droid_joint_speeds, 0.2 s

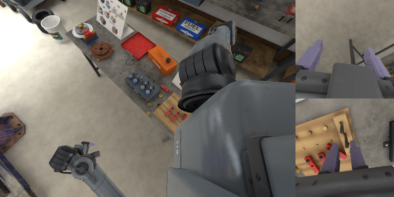R joints -50 60 -71 103 39 -29 13, -187 -325 137, 0 0 -100, -69 73 0, 26. L joints 18 -7 -37 86 21 -106 17, 463 -8 302, 0 0 -100, 0 -100 0, 94. Torso joints 772. Base. Head -85 68. Camera 165 -57 1020, 3 -37 -93, -100 -9 0

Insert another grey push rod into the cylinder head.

[0.09, -0.13, 0.04, -0.22, -0.15, 0.05, 0.08, 0.73, 0.00, 0.00, 0.00, 0.00, 0.00, 0.00, 0.00, 0.00, 0.000, 0.000, 0.000, 0.00, 0.00, 0.00]
